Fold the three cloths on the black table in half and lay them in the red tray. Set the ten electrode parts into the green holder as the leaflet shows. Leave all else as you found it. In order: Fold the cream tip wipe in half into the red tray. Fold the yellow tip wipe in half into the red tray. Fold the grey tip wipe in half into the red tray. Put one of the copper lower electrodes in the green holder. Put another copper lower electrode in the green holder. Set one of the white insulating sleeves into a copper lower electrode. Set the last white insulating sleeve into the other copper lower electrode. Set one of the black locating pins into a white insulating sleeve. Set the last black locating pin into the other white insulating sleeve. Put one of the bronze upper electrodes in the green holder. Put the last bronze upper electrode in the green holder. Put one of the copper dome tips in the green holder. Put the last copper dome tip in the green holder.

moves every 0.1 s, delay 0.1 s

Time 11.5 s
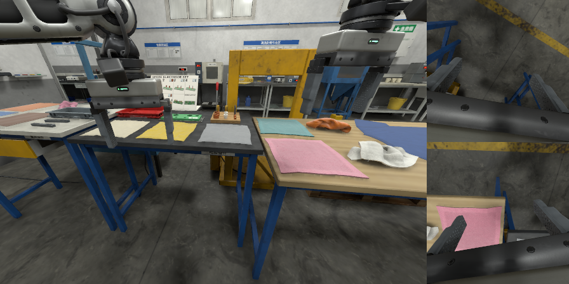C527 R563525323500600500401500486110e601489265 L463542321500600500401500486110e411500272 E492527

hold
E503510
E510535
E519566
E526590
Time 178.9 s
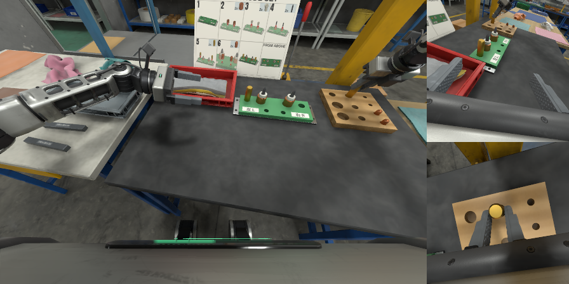C555 R638585368508589546599500483022e621531272 L492573347598521507507500400110e397553284 E500555

R490484497
R480485494
R472490492
R467496490
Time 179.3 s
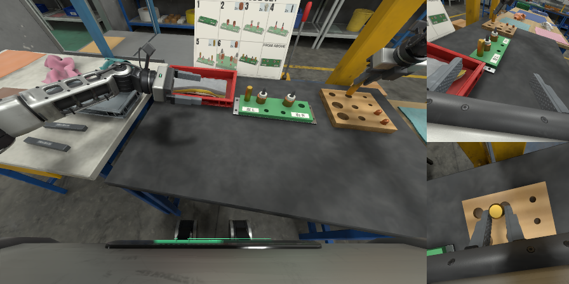C555 R633579367508588546599500483022e623529269 L492573347598521507507500400110e397553285 E500555

R462499489
R459500488
R456500488
R455499488
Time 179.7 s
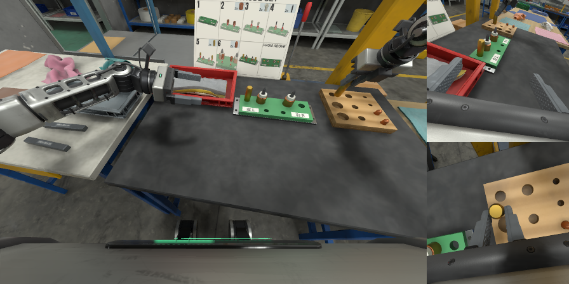C555 R617579362508588546599500483022e625529265 L492573347598521507507500400110e397553285 E500555

R457499489e498494503
R460499490
R465499491
R471500492
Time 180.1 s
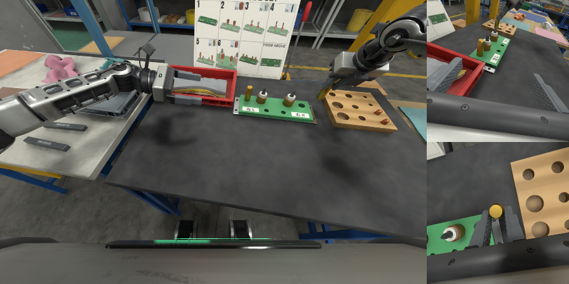C555 R599578357508588546599500483022e624527266 L492572347598521507507500400110e397553285 E500555

R477502494
R481505495
R486506496
R490506497
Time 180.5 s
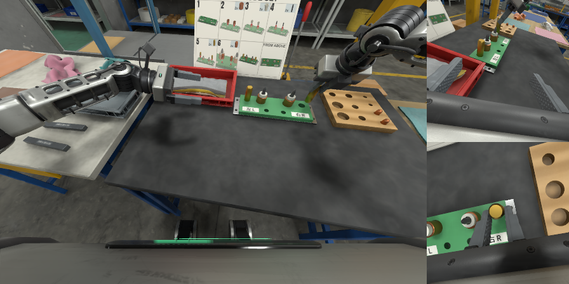C555 R588580354508588546599500483022e623527268 L492572347598521507507500400110e397553285 E500555

R495503498
hold
R500499500
hold
hold
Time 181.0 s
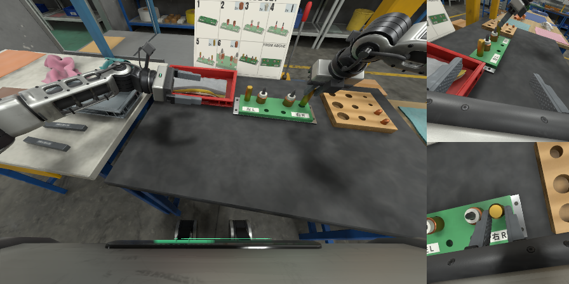C555 R585581353508588546599500483022e622527269 L492572347598521507507500400110e397553285 E500555

hold
R500501500
R500504500
R501505500
R501504500
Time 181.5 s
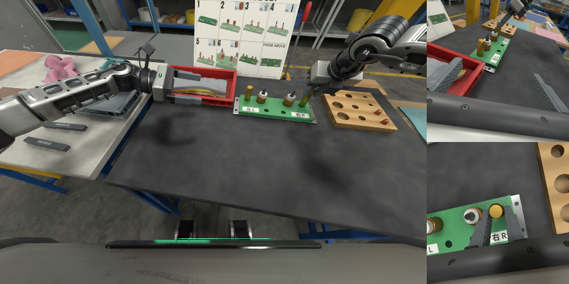C555 R585583353508588546599500483022e622528269 L492572347598521507507500400110e397553285 E500555

R500503500
R500502500
R500502500
hold
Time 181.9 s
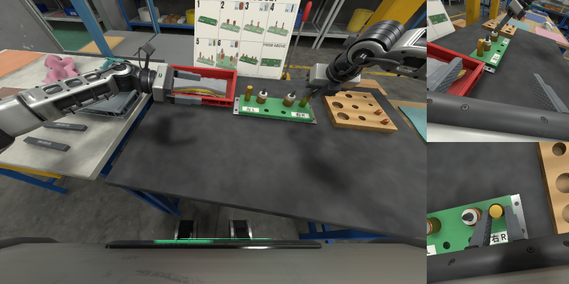C555 R585584353508588546599500483022e622528269 L492572347598521507507500400110e397553285 E500555

R500500500
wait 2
R500503500
R500506499
R500506499
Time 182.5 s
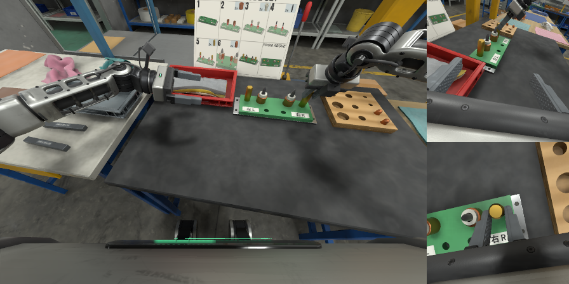C555 R585585353508588546599500483022e622529270 L492572347598521507507500400110e397553285 E500555

hold
R500501500
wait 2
R500501500500500500514
R500500500
hold
R500499500
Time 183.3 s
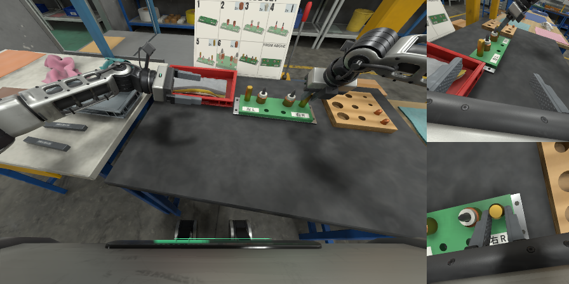C555 R585587353508588546599500483022e622529270 L492572347598521507507500400110e397553285 E500555

R500495500
R500489500
R500483500
R500479500
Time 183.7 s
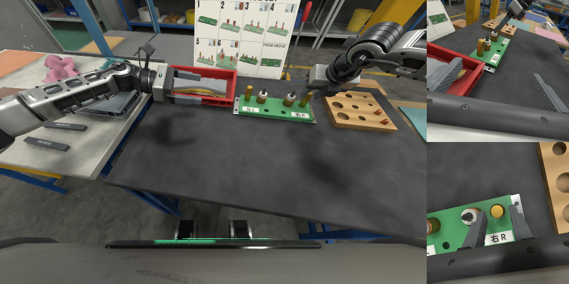C555 R585584353508588546599500483036e623529269 L492572347598521507507500400110e397553285 E500555

R499485500
hold
hold
hold
R519500494
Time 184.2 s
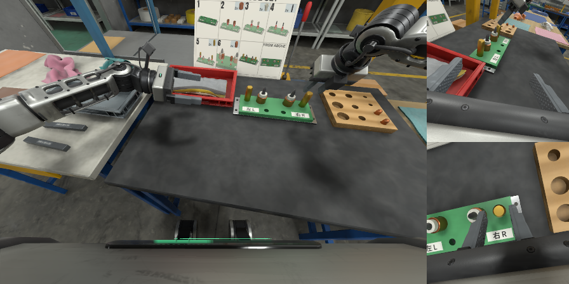C555 R585579353508588546599500483036e623527269 L492572347598521507507500400110e397553285 E500555

R537500487
R543501484
R540501485500500500497
R538501486
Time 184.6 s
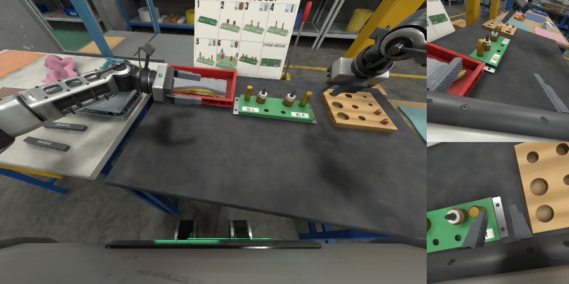C555 R597579349508588546599500483036e627529260 L492572347598521507507500400110e396553285 E500555

R537502486
R536503487
R534503488
R532502488
